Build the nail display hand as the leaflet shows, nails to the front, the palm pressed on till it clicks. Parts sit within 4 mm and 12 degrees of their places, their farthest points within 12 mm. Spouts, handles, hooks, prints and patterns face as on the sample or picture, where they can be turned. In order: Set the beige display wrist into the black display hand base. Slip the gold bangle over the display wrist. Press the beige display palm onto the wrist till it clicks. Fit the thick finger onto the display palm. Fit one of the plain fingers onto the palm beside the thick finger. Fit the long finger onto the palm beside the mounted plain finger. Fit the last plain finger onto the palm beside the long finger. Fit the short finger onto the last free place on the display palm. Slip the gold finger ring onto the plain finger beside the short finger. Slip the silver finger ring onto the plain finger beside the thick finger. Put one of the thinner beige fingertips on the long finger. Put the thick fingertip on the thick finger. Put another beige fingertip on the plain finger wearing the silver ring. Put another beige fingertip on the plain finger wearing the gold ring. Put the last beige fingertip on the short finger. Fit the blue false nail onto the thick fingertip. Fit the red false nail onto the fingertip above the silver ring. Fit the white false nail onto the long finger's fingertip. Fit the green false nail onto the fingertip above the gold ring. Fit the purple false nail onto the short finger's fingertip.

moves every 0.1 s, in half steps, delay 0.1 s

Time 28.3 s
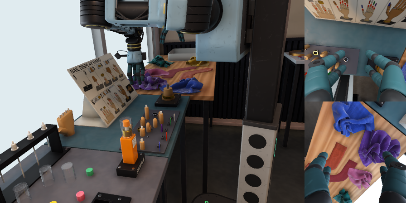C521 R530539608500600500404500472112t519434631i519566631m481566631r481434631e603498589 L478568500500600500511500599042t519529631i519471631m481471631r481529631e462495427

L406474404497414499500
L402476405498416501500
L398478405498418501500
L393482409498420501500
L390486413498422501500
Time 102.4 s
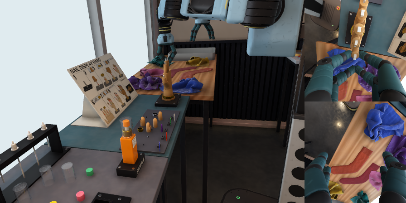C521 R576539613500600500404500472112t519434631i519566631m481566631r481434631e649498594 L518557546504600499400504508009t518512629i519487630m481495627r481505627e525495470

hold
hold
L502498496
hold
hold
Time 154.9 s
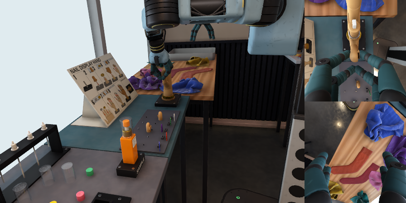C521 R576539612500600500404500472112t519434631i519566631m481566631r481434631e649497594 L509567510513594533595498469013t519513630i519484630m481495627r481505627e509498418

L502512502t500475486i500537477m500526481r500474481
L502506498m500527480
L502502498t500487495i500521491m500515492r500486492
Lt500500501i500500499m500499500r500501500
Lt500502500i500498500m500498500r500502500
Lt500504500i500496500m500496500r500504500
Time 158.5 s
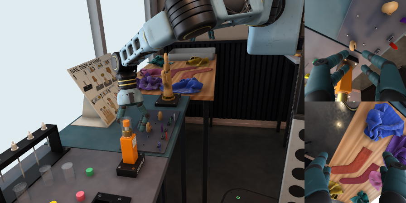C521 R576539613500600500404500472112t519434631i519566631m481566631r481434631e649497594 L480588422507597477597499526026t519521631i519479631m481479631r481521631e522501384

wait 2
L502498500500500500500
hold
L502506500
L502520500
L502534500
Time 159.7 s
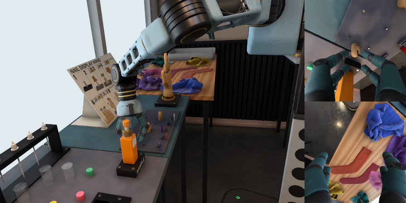C521 R576539613500600500404500472112t519434631i519566631m481566631r481434631e649497594 L479597421507597475597500526026t519521631i519479631m481479631r481521631e520503387

hold
hold
Lt500496500i500505500m500504500r500495500
hold
Lt500495500i500505500m500505500r500495500
Lt500496500i500505500m500505500r500495500
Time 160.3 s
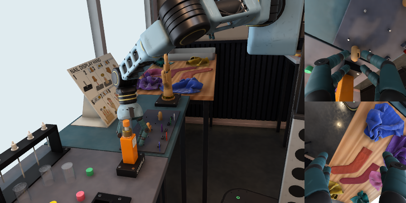C521 R576539613500600500404500472112t519434631i519566631m481566631r481434631e649497594 L479599421507597475597500526021t519518631i519482631m481481631r481518631e520504388

Lt500496500i500505500m500504500r500495500
Lt500499500i500502500m500501500r500499500
Lt500488495i500520491m500518492r500482492
Lt500476487i500536477m500533479r500467478
Lt500470482i500542468m500538471r500462470
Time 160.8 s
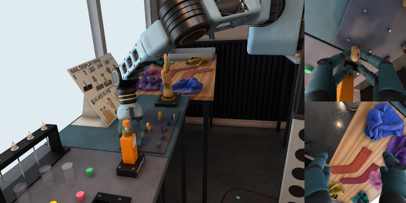C521 R576539613500600500404500472112t519434631i519566631m481566631r481434631e649497594 L479599421507597475597500526014t519515631i519485631m481488630r481511630e520504387

Lt500472484i500540470m500530477r500470476
Lt500471483i500542468m500531475r500469475
Li500544466m500532474r500468474
Lt500471482
hold
hold
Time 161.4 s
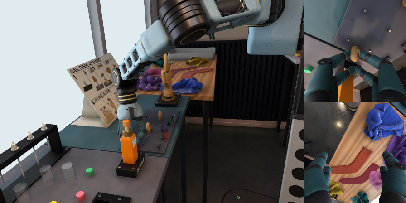C521 R576539613500600500404500472112t519434631i519566631m481566631r481434631e649497594 L479599421507597475597500526011t519513630i519486631m481495627r481504627e520504388

L502484502
L504468506i500544464m500533473r500467472
L511448526500504500500
L520434549500508500500
L526424577500512500500
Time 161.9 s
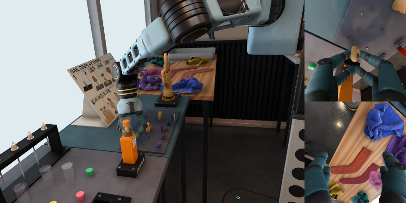C521 R576539613500600500404500472112t519434631i519566631m481566631r481434631e649497594 L480593423506597475597500525011t519513630i519486631m481495627r481504627e520503386

Re494500500 L531420595500516500500e479474531
L535422605498516500500
L537424609500518500500
L537428611500518500500
L539432611500518500500
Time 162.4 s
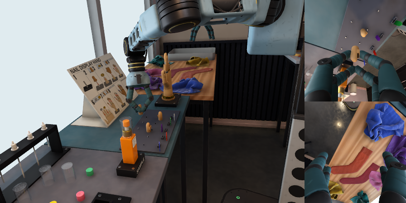C521 R576539613500600500404500472112t519434631i519566631m481566631r481434631e649497594 L487577444502597474599501513011t519513630i519486631m481495627r481504627e517498392

L540434613500518500500
L540436613500518500500e473468587
L540438615500518500500
L540438615502518500500
L542442617502516500500
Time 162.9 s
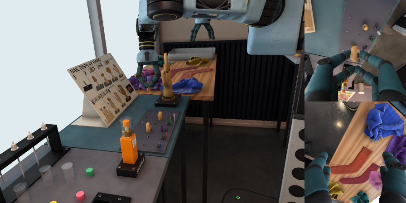C521 R576539613500600500404500472112t519434631i519566631m481566631r481434631e649497594 L495563469498596473600502499011t519513630i519486631m481495627r481504627e511492409

L542444617502518500500
L542446617500518500500
L544448619500518500500
L544452619502516500500e518480616
L546458619502516500500e528480613
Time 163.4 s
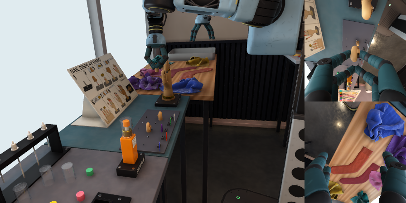C521 R576539613500600500404500472112t519434631i519566631m481566631r481434631e649497594 L502552493495596474599502488011t519513630i519486631m481495627r481504627e510487431

L541468609502514502500e531490605
L539478597502512502500e533500593
L530490573e528506571
L524498551502504500500e524506553
L513502526
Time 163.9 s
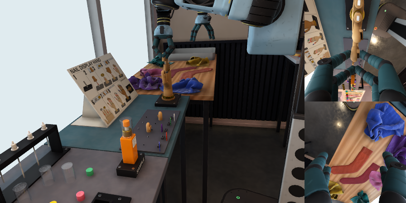C521 R576539613500600500404500472112t519434631i519566631m481566631r481434631e649497594 L512545518492596474597502478011t519513630i519486631m481495627r481504627e516485454

hold
hold
hold
Lt500471483i500545463
hold
hold
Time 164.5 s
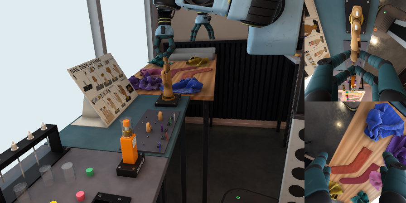C521 R576539613500600500404500472112t519434631i519566631m481566631r481434631e649497594 L513546520492596475597502477011t519513630i519486631m481495627r481504627e518485457

hold
L500500496
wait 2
L500502496
L502506496500502502500
L502510496
L502514496500502502500
L500516496500504502500
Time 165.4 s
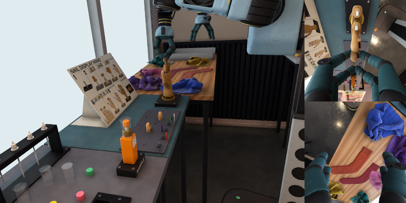C521 R576539613500600500404500472112t519434631i519566631m481566631r481434631e649497594 L512547520491596475597503477011t519513630i519486631m481495627r481504627e517485457

L500516496
L500512496500504500500
hold
hold
hold
